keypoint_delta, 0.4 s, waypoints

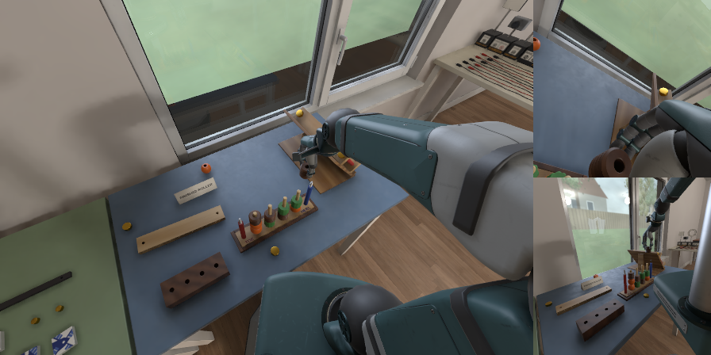R 118 501 396, 2 99 -13, -15 13 98, 31, tips 15 23 124, 24 70 125, 6 70 125. Base. Camera 1530, 0 81 59, 100 0 0

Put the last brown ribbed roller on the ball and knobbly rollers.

R486502488500501513502498483t501519495i499491498m500490496 B500500500
